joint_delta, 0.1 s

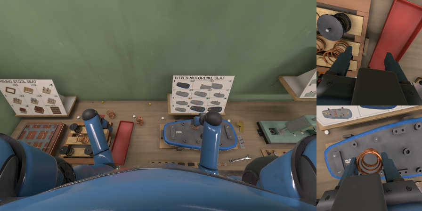R joints 9 -12 130 3 -98 -8, 412 -256 242, 34 0 -94, 0 -100 0, 55. L joints 27 0 103 -1 -103 -28, 393 379 149, 0 1 -100, 0 -100 -1, 76. Torso joints 816. Base. Head 0 58. Camera 99 -1 947, 53 0 -85, 0 -100 0

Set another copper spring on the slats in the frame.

R500500500501500500490 L415504481504515586500 B500500500
